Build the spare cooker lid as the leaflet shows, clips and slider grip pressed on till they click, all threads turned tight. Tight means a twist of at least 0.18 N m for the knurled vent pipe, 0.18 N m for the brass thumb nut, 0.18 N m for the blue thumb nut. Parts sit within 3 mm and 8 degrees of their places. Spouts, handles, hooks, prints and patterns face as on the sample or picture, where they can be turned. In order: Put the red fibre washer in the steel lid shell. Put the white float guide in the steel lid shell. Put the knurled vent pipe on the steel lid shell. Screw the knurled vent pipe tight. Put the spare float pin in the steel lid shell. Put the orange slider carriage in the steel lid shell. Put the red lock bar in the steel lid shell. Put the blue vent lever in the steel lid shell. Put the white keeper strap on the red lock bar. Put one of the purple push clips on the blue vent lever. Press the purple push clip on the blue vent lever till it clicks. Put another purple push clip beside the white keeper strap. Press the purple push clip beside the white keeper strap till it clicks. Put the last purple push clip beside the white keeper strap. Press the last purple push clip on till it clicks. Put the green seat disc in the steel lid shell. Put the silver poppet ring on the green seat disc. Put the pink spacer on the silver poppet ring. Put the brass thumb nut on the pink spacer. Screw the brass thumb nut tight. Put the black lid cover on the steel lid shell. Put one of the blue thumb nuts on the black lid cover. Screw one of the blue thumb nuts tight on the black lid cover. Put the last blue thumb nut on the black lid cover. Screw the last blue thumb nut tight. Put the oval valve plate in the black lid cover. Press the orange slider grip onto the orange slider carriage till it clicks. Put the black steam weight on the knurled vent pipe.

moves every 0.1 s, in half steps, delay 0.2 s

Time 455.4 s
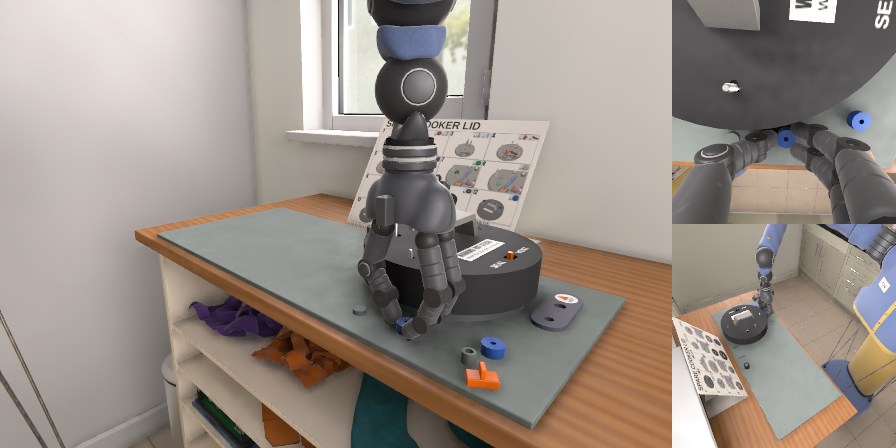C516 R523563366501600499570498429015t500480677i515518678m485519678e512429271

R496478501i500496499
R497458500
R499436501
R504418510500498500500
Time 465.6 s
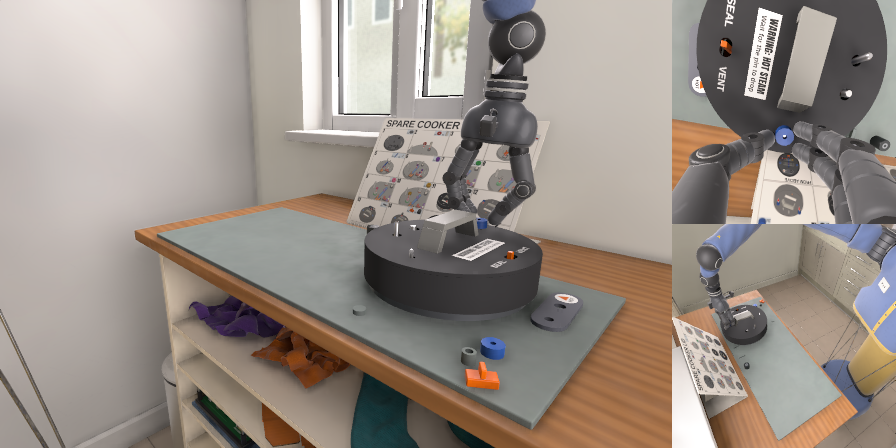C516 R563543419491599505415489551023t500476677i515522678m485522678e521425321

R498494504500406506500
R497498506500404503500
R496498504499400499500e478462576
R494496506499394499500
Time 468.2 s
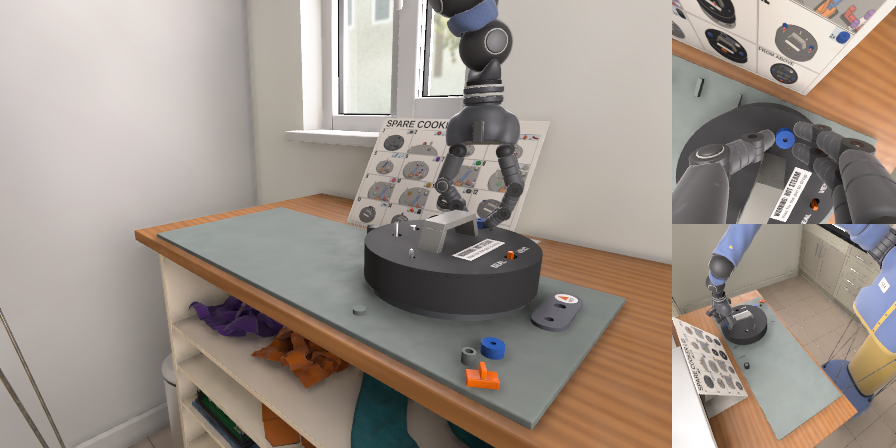C516 R562545419504600498590495457023t500476677i515522678m485522678e508395343

R499498501494576494500t500506500i500495500m500494500
R498498504492594494500t500501500i500495500m500498500
R500498506490606495500t500503499i500499499m500498499
R500498503490612495500t500506497i500496498m500495498
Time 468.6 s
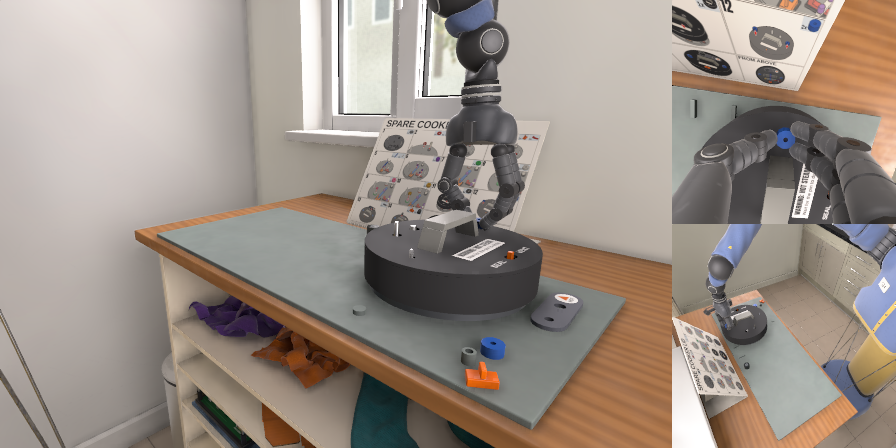C516 R562545419505600495571492430016t500480677i515518678m485519679e511400341

R501498501490614498500t500510496i500493497m500492497
R503498500493614501500t500511496i500492497m500491497
R501498499497612500500e520554501
R500498497497610500500
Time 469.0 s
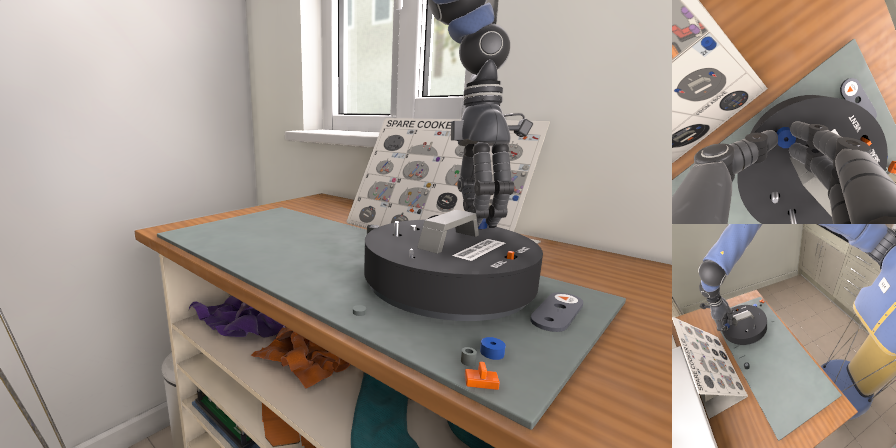C516 R563545420499599485497485401014t500481677i515517678m485518678e514410346

R499498496499608501500
R499498496500606500500
R499498496500602500500
R497498497500598497500e516542447
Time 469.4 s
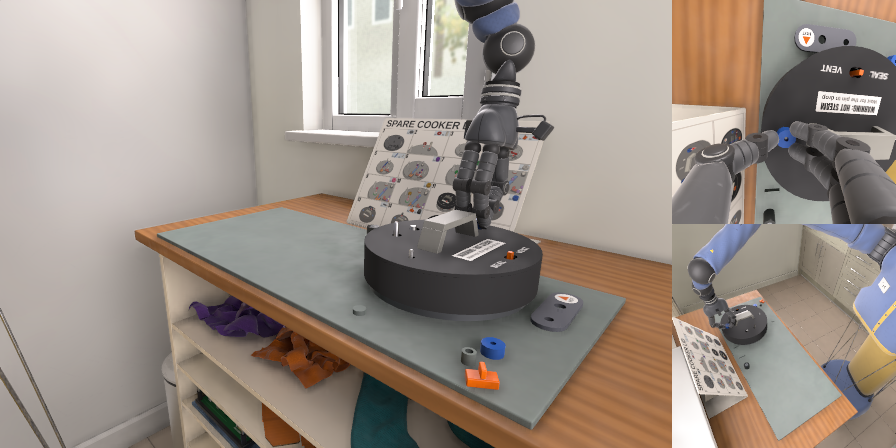C516 R563545420487599490425484436013t500482677i515517678m485517678e518420341

R496498496500594497500
R494496497500592494500
R494498497499590493500
R494496500497588491500e507528466
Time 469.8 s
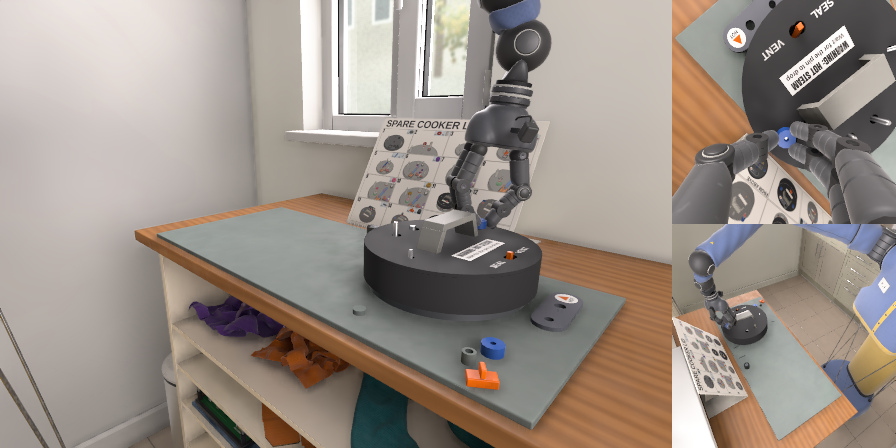C516 R563545419485599500401485504013t500482677i515517678m485517678e522429327

R493496501496590493500
R493496501494592494500e503518486
R494498500493592496500
R496498501492590494500
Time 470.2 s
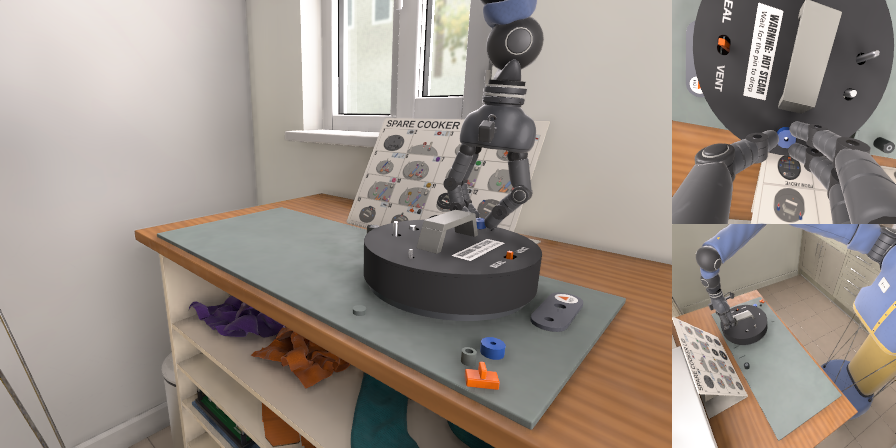C516 R563545419493600505424491565013t500482677i515517678m485517678e523434318

R494496503492592497500
R496498504493594498500e504520521
R497498503494594500500
R496496501496594501500
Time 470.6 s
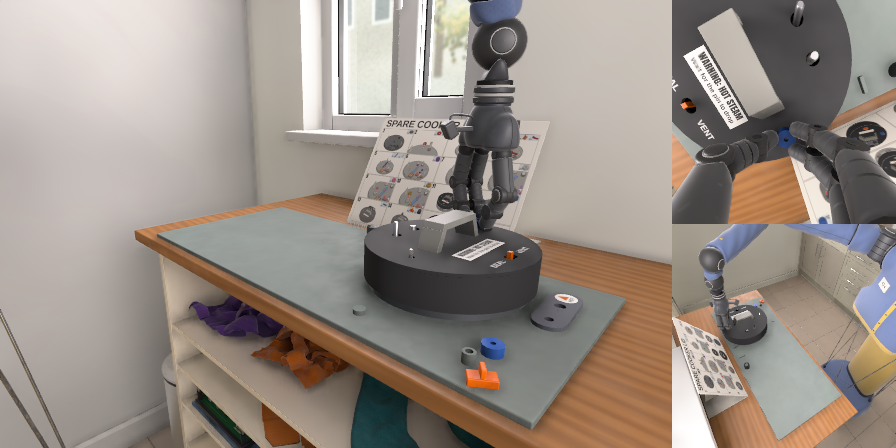C516 R562545418499600502483498599013t500481677i515516678m485517678e524438318

R496498501499596501500e503522506
R496498501500594500500e501508504
R496496501500590500500
R496498501500588500500e503516506
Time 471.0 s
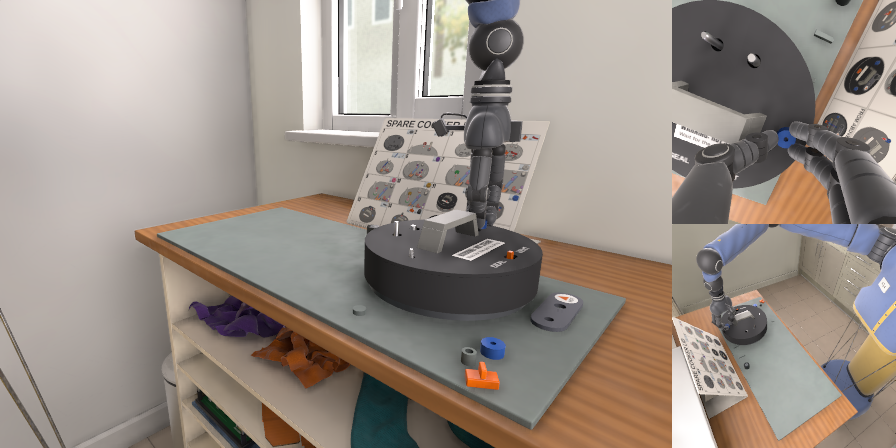C516 R562545419499600500552501586013t500481677i515516677m485516678e524442320

R499498501500592500500
R499496501500592500500e501516501
R497498500499566499500
R496498501499528499500
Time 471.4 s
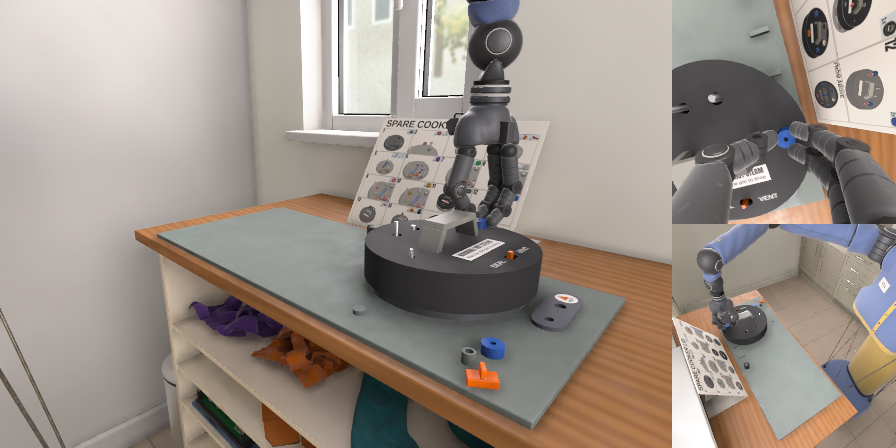C516 R562545419499600500594501534013t500481677i515516677m485516678e525444319

hold
hold
R497496500500500500500
Rt500510496i500495498m500494498
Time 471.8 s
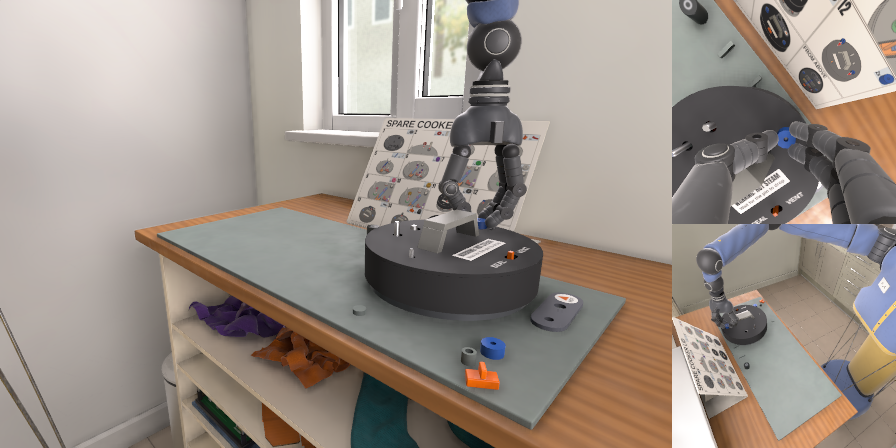C516 R562545419500600500600500505013t500481677i515516677m485516678e525445319

R497498500500494500500t500504498i500498499m500497499e500498503
R497498500501486501500t500499500i500501500m500501500e499488501
R497494500501474501500t500498500i500502500m500502500e497474508
R497492500500462500500t500497500i500503500m500503500e498486507
R499490501500440500500t500496500i500503500m500504500
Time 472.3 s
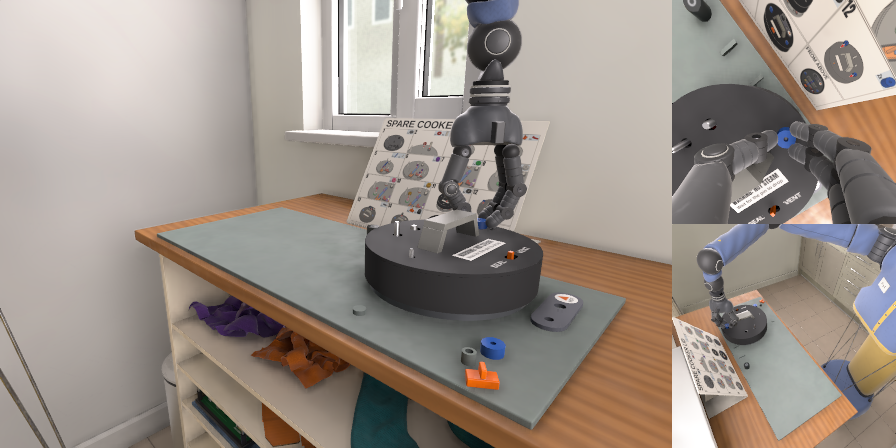C516 R562545419500600500600500509014t500480677i515517677m485517678e524443319

R500492500500418500500t500497500
R499490499499406499500i500501500m500503500
R497492500499402499500i500501500e497478511
R497492500500400500500m500501500e497478511
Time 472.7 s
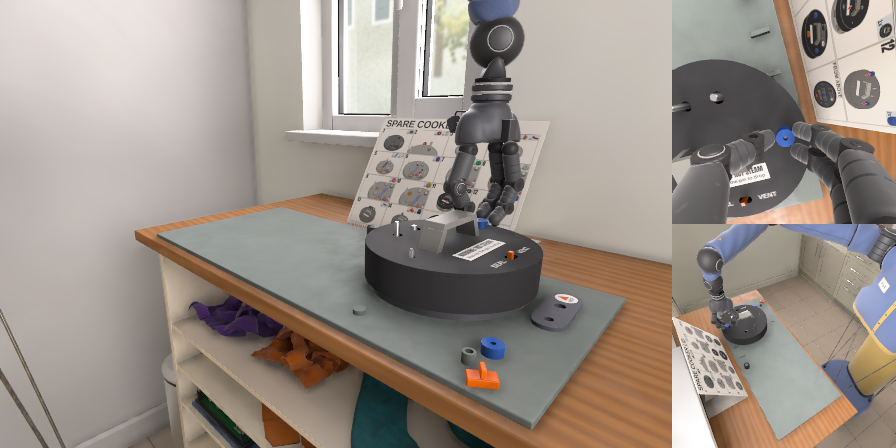C516 R562544419499600500586500551022t500476677i515520677m485520678e524439320

R500492500500400500500e496478507
R499496499501402499500t500500499e497482506
R497496500503404500500
R499498501507404502500
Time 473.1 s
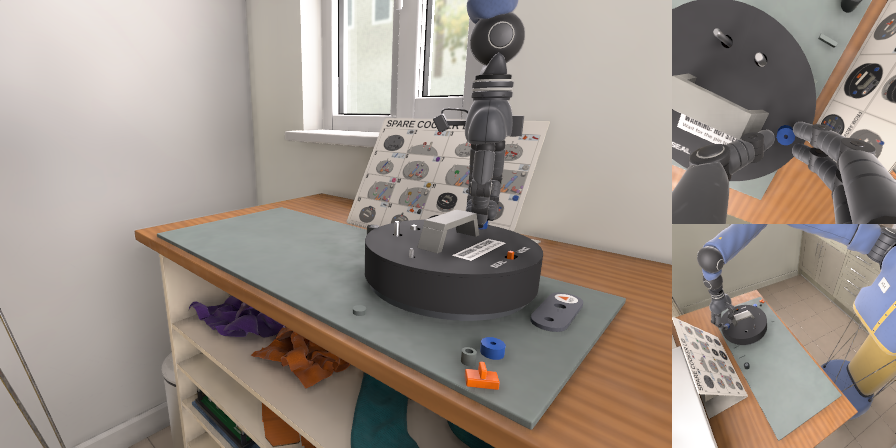C516 R563543419500600500529500596023t500476677i515521678m485522678e523434320

R500500500508406503500e497490491
R500496500508408503500
R500494500507410504500
R500498503507410507500e497484523
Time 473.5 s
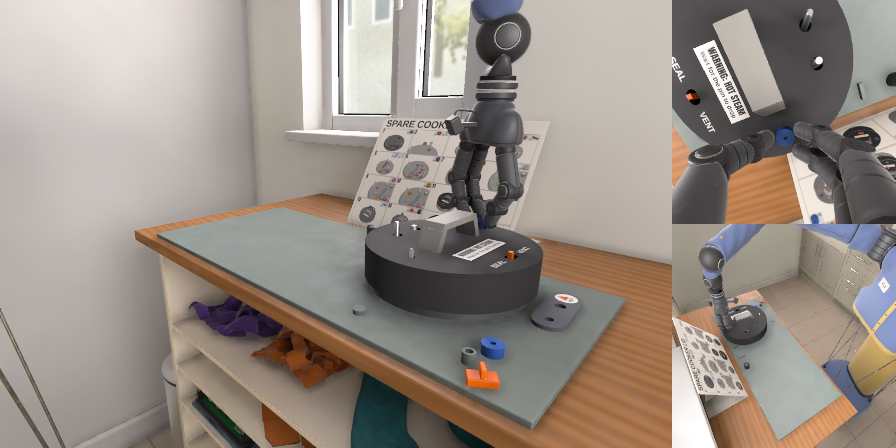C516 R563544418497600504459496591023t500476676i515521678m485522678e522430319

R501498504507410507500
R500496503504410507500
R500496503501410507500
R498496504500408506500e488472577
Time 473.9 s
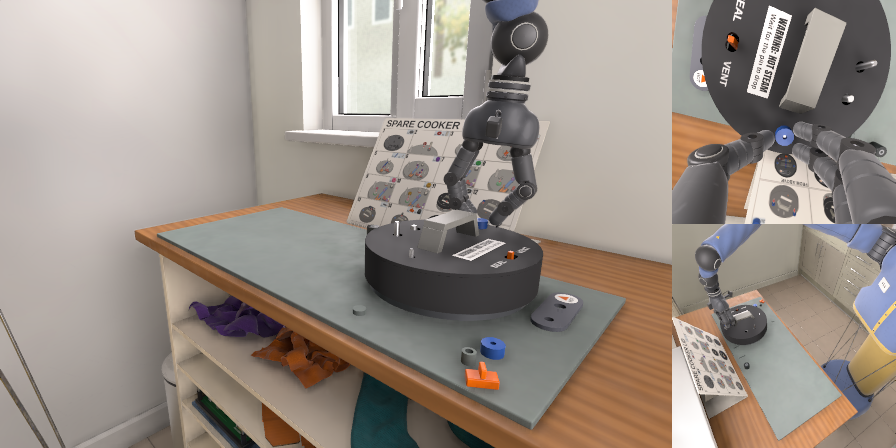C516 R563544419489599505411488544023t500476676i515521678m485522678e521425322

R497496506500406503500
R497496506500404500500
R496496504499400499500e477462574
R494496506499394499500
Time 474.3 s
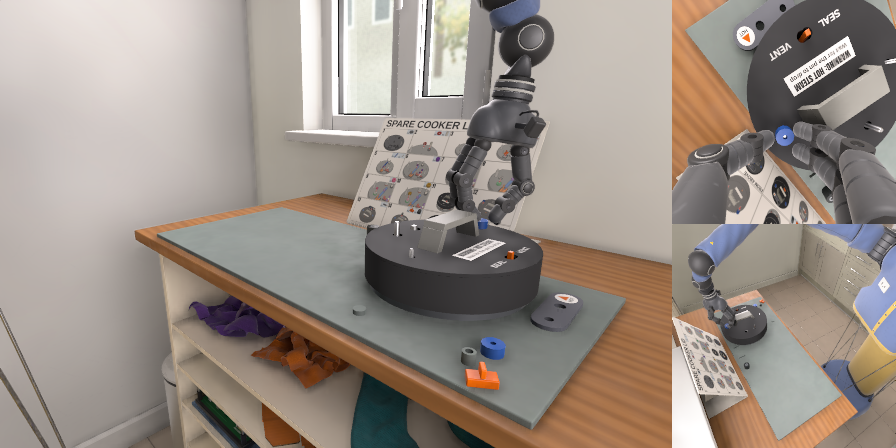C516 R564544419484599497404484478023t500476676i515521678m485522678e519419335

R493496504499390499500
R491496503499390499500
R493496501501388499500e471452533
R492498500506386500500
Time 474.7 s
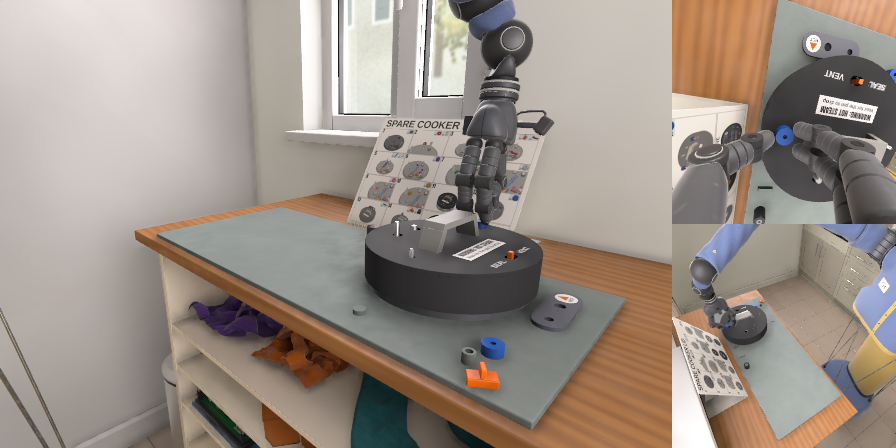C516 R563544420491599486448483416023t500476676i515521678m485522678e513409348

R493498498508388500500
R493500498510394502500e495476474
R494502497510398505500e505492465
R496506496508402506500e511506462
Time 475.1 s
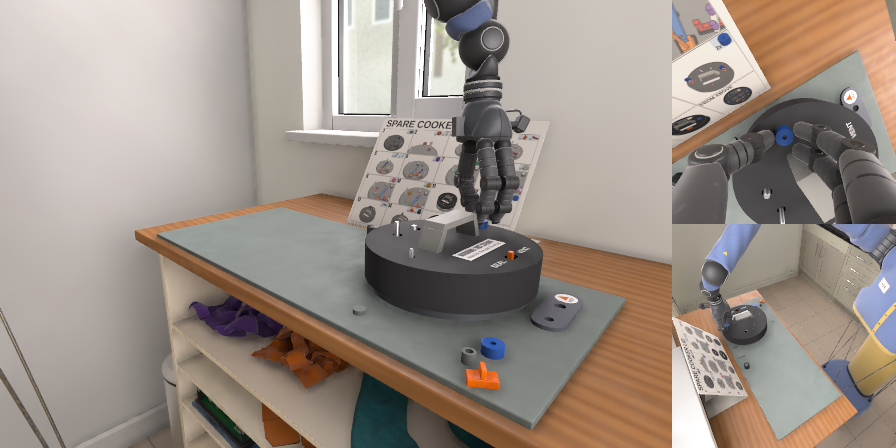C516 R563544420503599487528487405023t500476676i515521678m485522678e507397351

R497506497507410507500e512512466
R497502500504442504500
R496496501501478501500
hold
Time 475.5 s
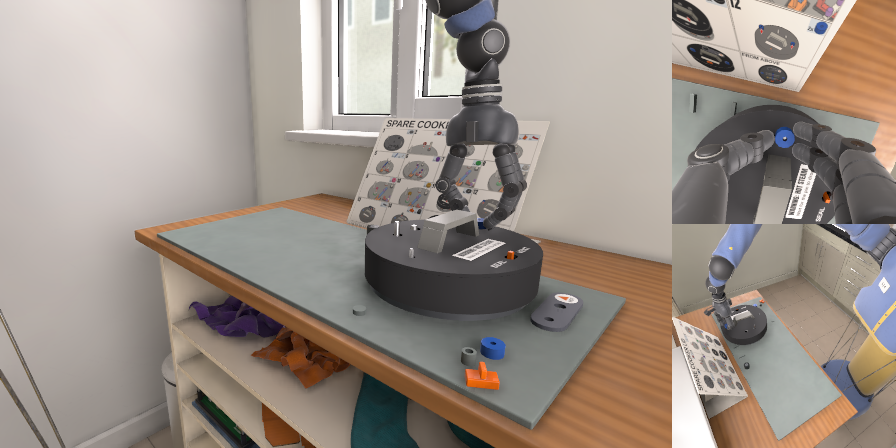C516 R562545419505600497585494448023t500476676i515521678m485522678e508396343

R497496503
R499498501500504500500t500503500i500498500m500497500e510518496
R497498500499522499500t500504500i500496500m500495500e517530489
R497498500497546497500t500504500
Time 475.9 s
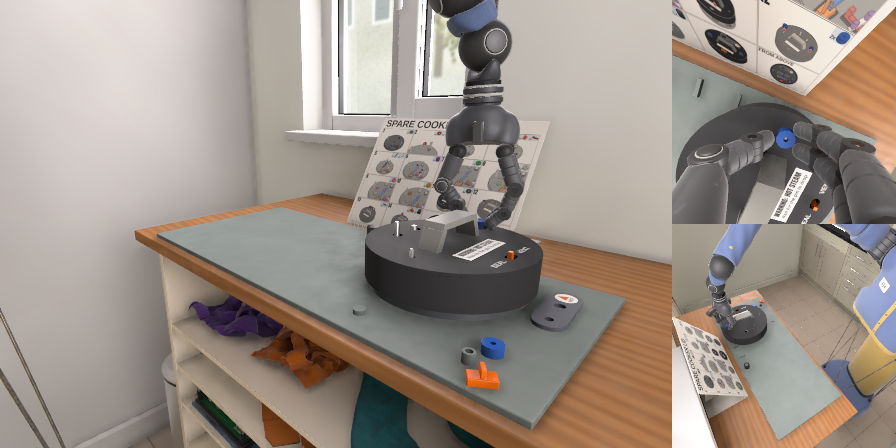C516 R562545419504600498590495457023t500476676i515521678m485522678e508395343

R497498503496572496500t500504500i500496500m500495500
R498498504493592493500t500499500i500496500m500495500
R501498504490604493500t500501500i500501500m500499500
R501498504490610495500t500505498i500498499m500497498
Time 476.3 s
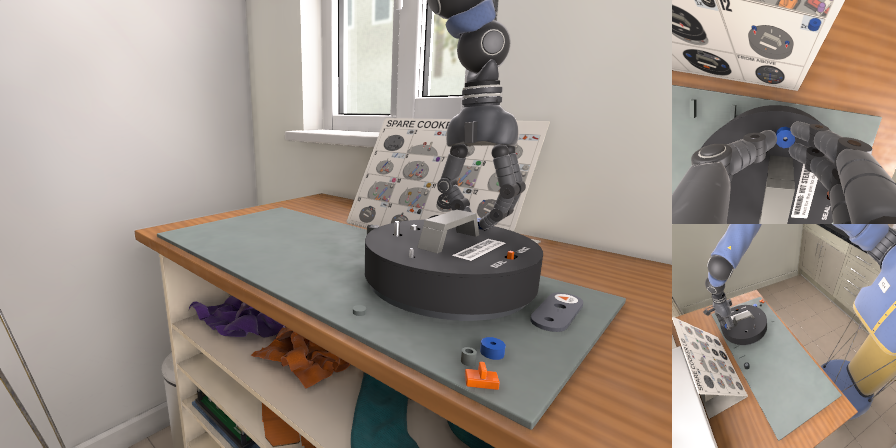C516 R562545419505600495571493430016t500479677i515518678m485518678e511400341

R501498504490614498500t500509497i500496498m500495497
R503498500493616501500t500510497i500494498m500493497e518556522
R501498499496614501500t500509497
R500498497497610500500i500494498m500492497
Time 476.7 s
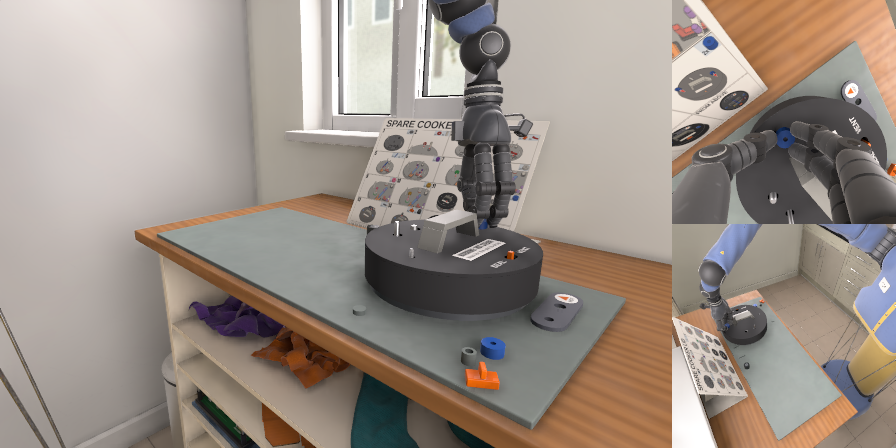C516 R563545420500599486498486401015t500480676i515517677m485517678e514410346

R500496494500608500500
R499498496500606500500
R499498496500602500500e518548455
R497498497500596497500
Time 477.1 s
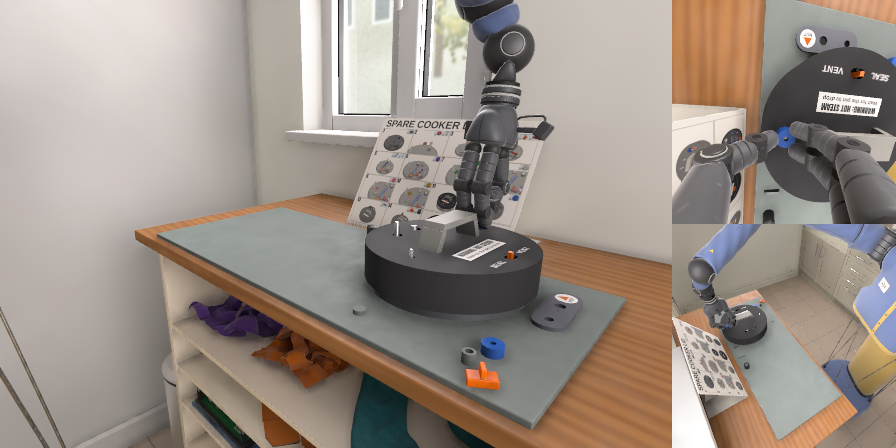C516 R563545420488599490426484435013t500481676i515517677m485517678e519420340

R496498498500592497500
R496498498500590494500
R494498497499588493500e507528449
R494498497499588493500
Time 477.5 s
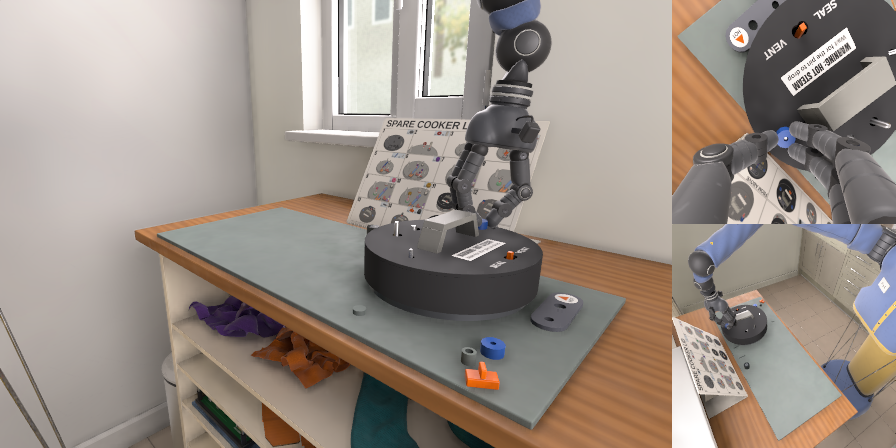C516 R564545419485599500401485502013t500481676i515516677m485517678e522429328

R494498500496590493500
R494498500493592493500
R493498501492592494500e503518497
R494498503493590496500
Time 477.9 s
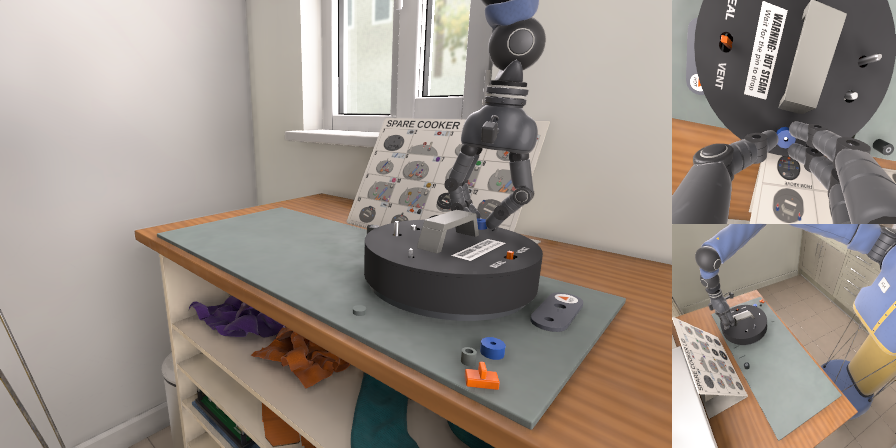C516 R563546418493600505423491563013t500481676i515516677m485516677e523434318

R494498503492592497500
R494498503493594498500
R497498503494594500500e502516517
R496498501497596500500t500510496i500496499m500494499
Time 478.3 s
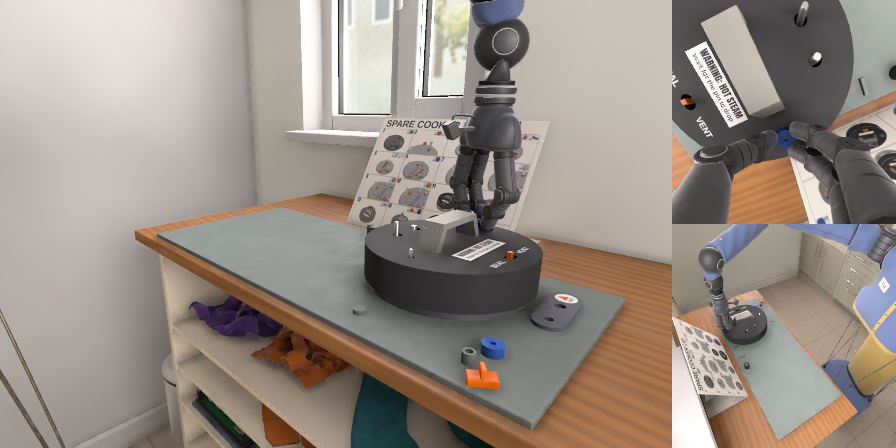C516 R563546418499600502481498598013t500480677i515516677m485516677e524438318

R496498501497596500500
R496498501499594501500e503516509
R496498501500590500500e501506507
R497498503500588500500
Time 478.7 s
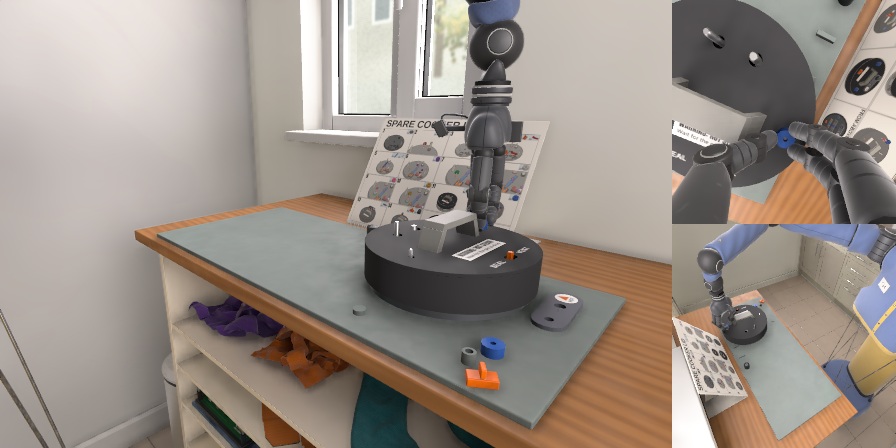C516 R562545419500600500550500587013t500480677i515515677m485516677e524442319

R497498503500590500500
R497498503500594500500e503522503
R497498503501574499500
R497498503500536500500
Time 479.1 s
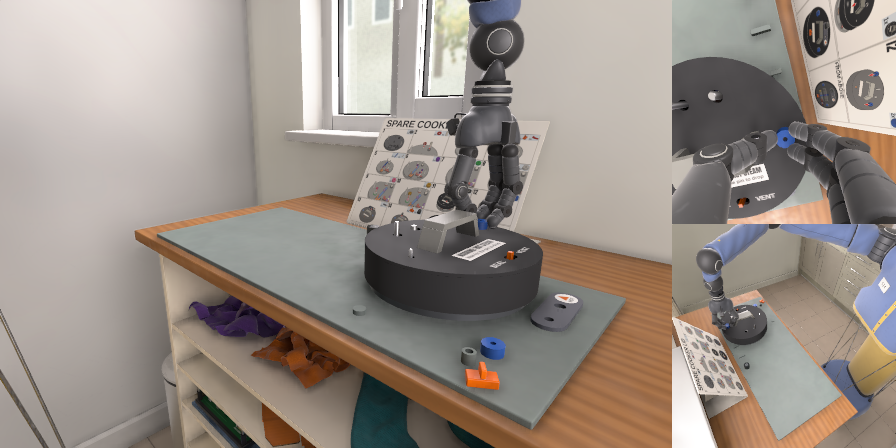C516 R562546419499600500593501536013t500480677i515515677m485516678e525444319

hold
Rt500509497i500498500m500496499
Rt500510496i500497500m500495498
R496498501500494500500t500505498i500498500m500497499e500496506
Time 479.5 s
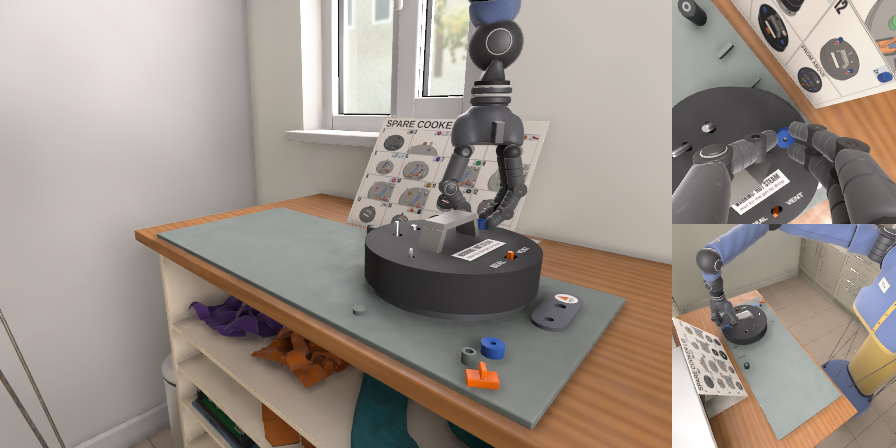C516 R562546419500600500600500503013t500480677i515515677m485515678e525446319

R497498500500488500500t500500499i500500499m500499500e498486504
R497496500500478500500t500498500i500501499m500501500e497476506
R497494500500464500500t500497500i500503500m500503500
R497492500500444500500i500503500m500504500
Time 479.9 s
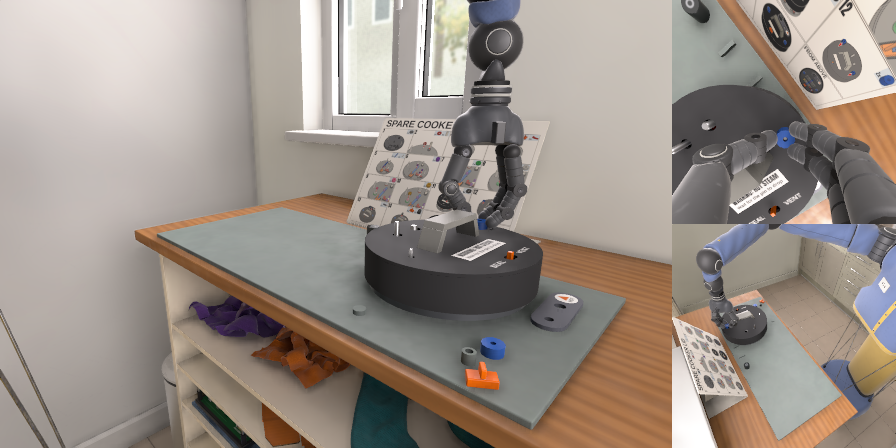C516 R562546419500600500600500507014t500479677i515516677m485516678e525444319

R497490500500422500500
R497490500500406500500i500501500m500502500
R499492499500402500500i500501500m500503500e497480508
R499492499500400500500i500502501e497478511
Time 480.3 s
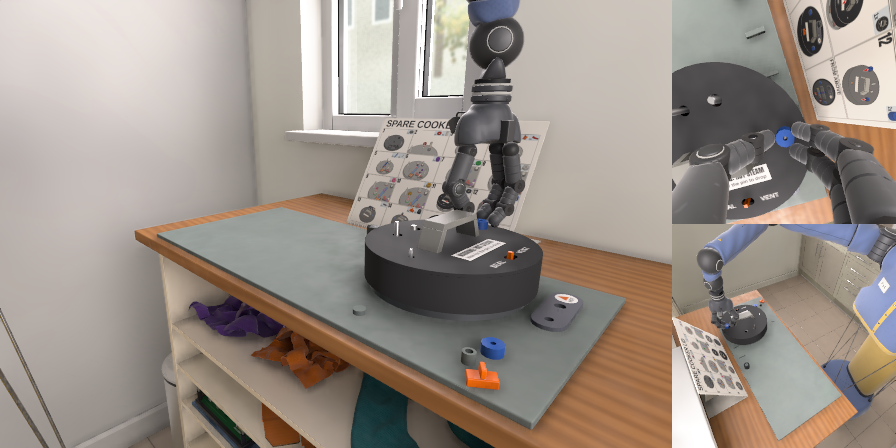C516 R562545419500600500588500547020t500477677i515519677m485519678e524440320

R499492499499402499500e496476507
R497496500501402499500i500502501e497482506
R499496501503402500500
R500496500506404500500
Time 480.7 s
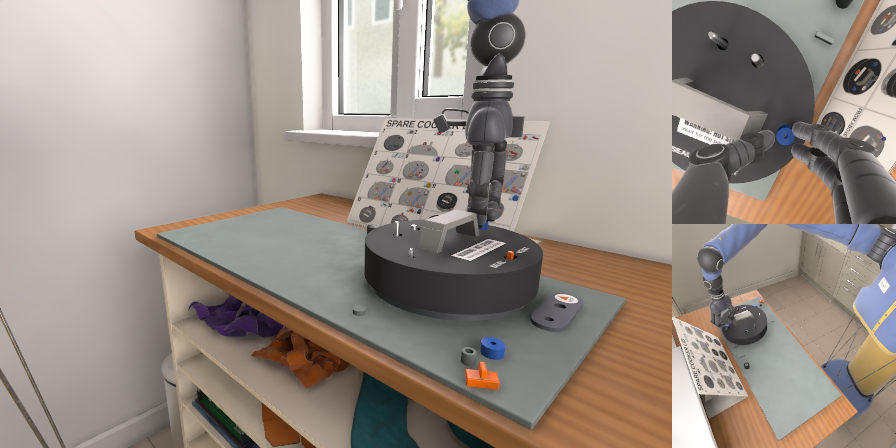C516 R563544418500600500534500594022t500477677i515520677m485521678e523434320

R499498499507406502500i500501500e497488491
R500498500508408503500
R501496501508408506500e497486506
R500498500507410507500
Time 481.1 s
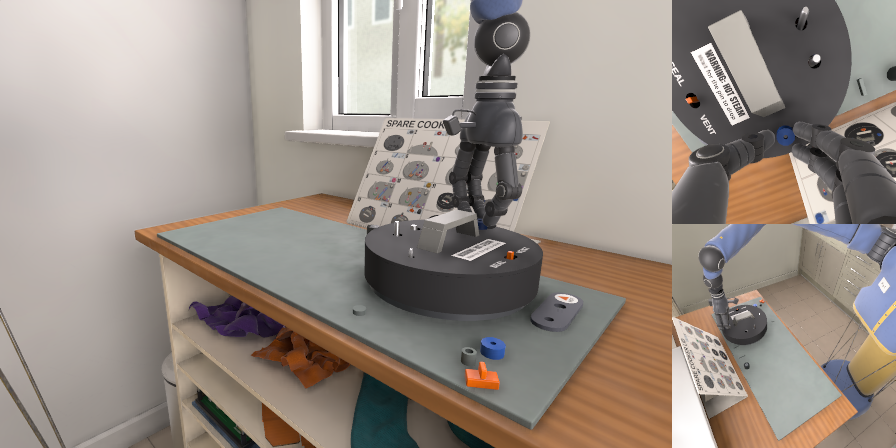C516 R563544418498600503463496593023t500477677i515521678m485522678e522430319

R500496503506410506500
R500496503504410507500e493476548
R500494506503410509500
R498494507501408507500
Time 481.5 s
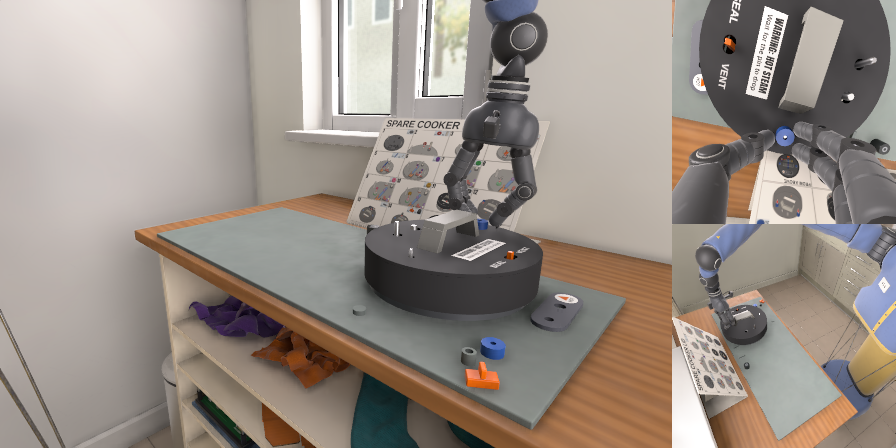C516 R563544418490599505413489548023t500477677i515522678m485522678e521426321

R498496504500406503500
R497498503500404500500
R496496504499400499500e477460574
R494494506499396499500
